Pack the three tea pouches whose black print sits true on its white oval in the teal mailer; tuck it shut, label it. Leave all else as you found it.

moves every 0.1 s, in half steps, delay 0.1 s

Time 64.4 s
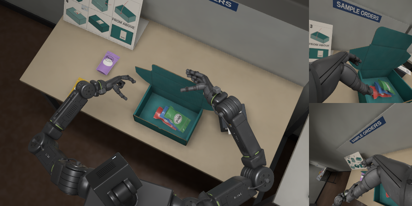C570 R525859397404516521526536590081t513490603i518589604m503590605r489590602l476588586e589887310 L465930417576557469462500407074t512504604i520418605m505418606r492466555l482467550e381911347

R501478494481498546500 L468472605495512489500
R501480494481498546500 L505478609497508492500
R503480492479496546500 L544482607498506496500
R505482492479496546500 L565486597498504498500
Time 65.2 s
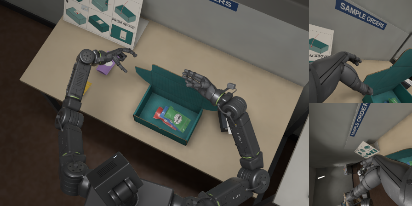C570 R526851396407467519494562578081t513490603i518589604m503590605r489590602l476588586e586894310 L467924447577549460454500411074t512504604i520418605m505418606r492466555l482467550e407901371

R508486497479498546500
R512490501479498546500
R516490502479498546500
R518492502479496546500
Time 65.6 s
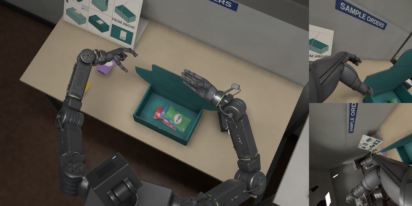C570 R528848396418447523476567570081t513490603i518589604m503590605r489590602l476588586e584898308 L467924448577550460454500411074t512504604i520418605m505418606r492466555l482467550e408900371

R518492500479496546500
R518492500478496544500
R520494502478496544500
R524496504478496544500
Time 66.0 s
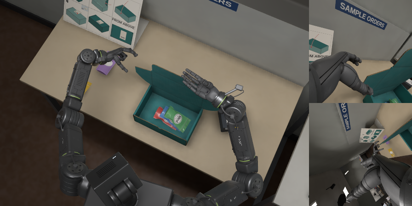C570 R531847397433431529458567561081t513490603i518589604m503590605r489590602l476588586e582902307 L467924448577550460454500411074t512504604i520418605m505418606r492466555l482467550e408900371

R525496507477498546500
R527498507477498546500
R530498505477498546500
R530498505477498546500
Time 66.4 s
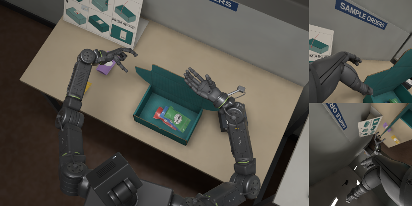C570 R536846398452421538440561552081t513490603i518589604m503590605r489590602l476588586e581906306 L467924448577550460454500411074t512504604i520418605m505418606r492466555l482467550e408900371

R531500507478496544500
R533500509478496544500
R535502509478496544500
R537502510477498546500
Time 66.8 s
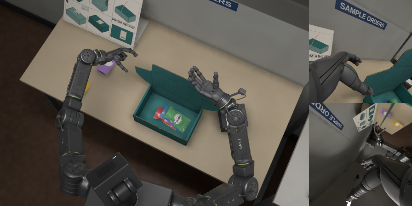C570 R542846400472417547425550544081t513490603i518589604m503590605r489590602l476588586e579908305 L467924448577550460454500411074t512504604i520418605m505418606r492466555l482467550e408900371

R537506510477498546500
R537506510478498544500
R535508509478496544500
R535508507478496544500
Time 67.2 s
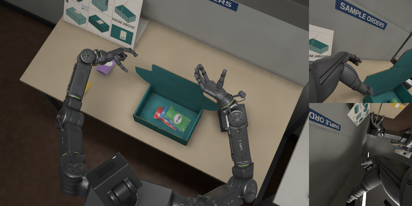C570 R549847403492419558414535537081t513490603i518589604m503590605r489590602l476588586e578910303 L467924448577550460454500411074t512504604i520418605m505418606r492466555l482467550e408900371

R535510507477496546500
R535512507477496546500
R533514507477496546500
R531516507478498544500
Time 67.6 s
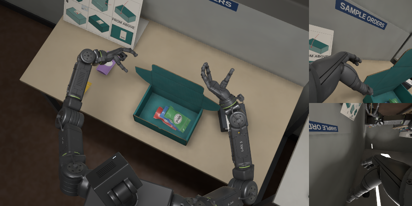C570 R554848405508426566407518532081t513490603i518589604m503590605r489590602l476588586e579911302 L467924448577550460454500411074t512504604i520418605m505418606r492466555l482467550e408900371

R532518505478498544500
R530518505480498542500
R522514502485498531500
hold
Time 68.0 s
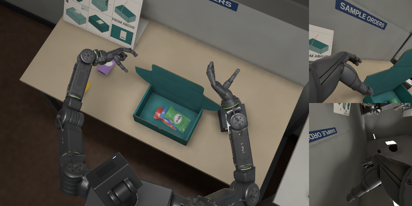C570 R561852406526440576404496529081t513490603i518589604m503590605r489590602l476588586e580911299 L467924448577550460454500411074t512504604i520418605m505418606r492466555l482467550e408900371

hold
hold
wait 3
R498496496 L501496494
R499496494
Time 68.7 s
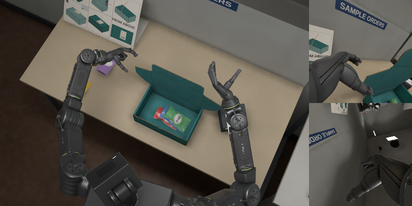C570 R562853407528444578405492529081t513490603i518589604m503590605r489590602l476588586e581910298 L467924448577550460454500411074t512504604i520418605m505418606r492466555l482467550e408900371

hold
hold
hold
hold
R510506499492498515500
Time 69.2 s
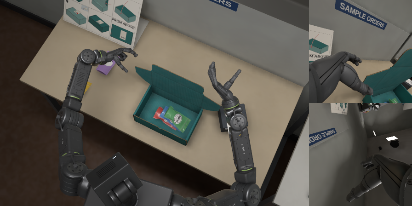C570 R562853406528443578405492529081t513490603i518589604m503590605r489590602l476588586e581910298 L467924447577550460454500411074t512504604i520418605m505418606r492466555l482467550e408901371

R520514502487498529500
R526522503482496540500
R528526505480496544500
R528530505477496546500
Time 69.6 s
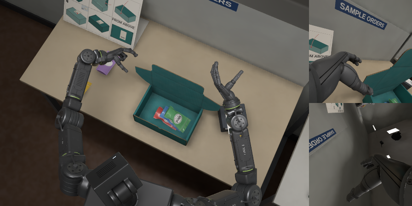C570 R565856407535454582406480529081t513490603i518589604m503590605r489590602l476588586e582910297 L467924447577550460454500411074t512504604i520418605m505418606r492466555l482467550e408901371

R528532503477498546500
R528532503477498546500
R526534503480498544500
R526536503480496544500
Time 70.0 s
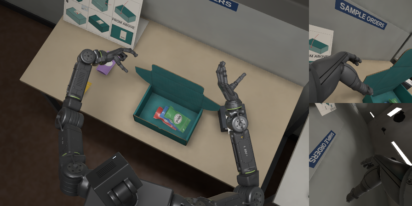C570 R570862408543475587414460531081t513490603i518589604m503590605r489590602l476588586e583909295 L467924447577550460454500411074t512504604i520418605m505418606r492466555l482467550e408901371

R526538503479496546500
R524540500479496546500
R524542500479498546500
R524542500479498546500
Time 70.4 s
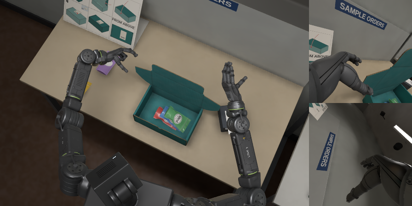C570 R574869409544496590425443534081t513490603i518589604m503590605r489590602l476588586e585908293 L467924447577550460454500411074t512504604i520418605m505418606r492466555l482467550e408901371

R522542500479498546500t500501500i500499500r500499500
R520542498480498544500m500499500 L498498496
R520542498478496544500m500499500l500499500
R518542496477496546500m500499500
